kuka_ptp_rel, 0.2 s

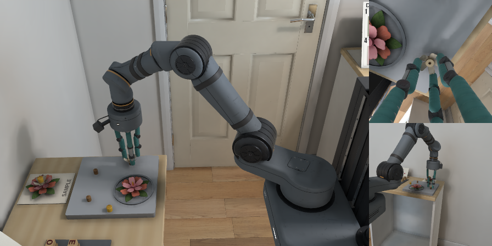R joints 33 -13 32 91 -19 68 68, 560 -224 51, -1 0 -100, 95 -30 -1, 33. Torso joints 688. Base. Camera 375 697 871, 1 -80 -60, -100 1 -2

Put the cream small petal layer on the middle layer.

PTP_REL {A1 -0.10, A2 -0.02, A3 -0.93, A4 -1.23, A5 -0.87, A6 2.62, A7 -1.74}
GRIP(29.2)
